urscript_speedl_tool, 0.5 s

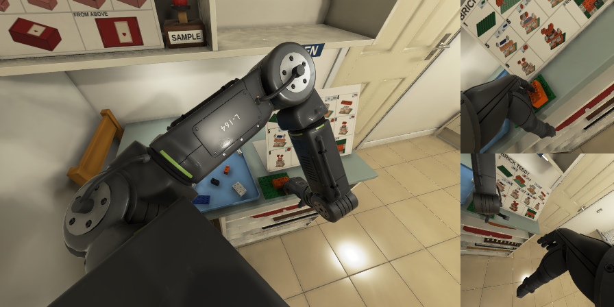R 379 246 -21, 0 100 1, 34 -1 94, 81, tips 13 -10 103, 18 89 104, 3 90 105, -11 90 102, -24 88 86. L 228 509 255, 0 100 4, 21 4 -98, 51, tips 13 2 104, 12 -87 104, 5 -36 62, -8 -34 55, -18 -32 50. Base. Head 43 49. Camera 542, 0 75 66, 100 0 0

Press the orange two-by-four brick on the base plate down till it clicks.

speedl(in_tool([0.001, -0.001, 0.000, 0.00, 0.00, 0.00]), a=5) # right
rq_move(0) # right
set_thumb([0.000, 0.000, 0.000]) # right
set_index([0.000, 0.000, 0.000]) # right
set_middle([0.000, 0.000, 0.000]) # right
set_ring([0.000, 0.000, 0.000]) # right
set_little([0.000, 0.000, 0.000]) # right
speedl(in_tool([-0.001, -0.001, -0.002, 0.00, 0.00, 0.01]), a=5) # left
rq_move(141) # left
set_thumb([0.000, 0.000, 0.000]) # left
set_index([0.001, 0.013, 0.003]) # left
set_middle([0.000, 0.000, 0.000]) # left
set_ring([0.000, 0.000, 0.000]) # left
set_little([0.000, 0.000, 0.000]) # left
set_base([0.000, 0.000, 0.000])
set_head([0.00, 0.00])
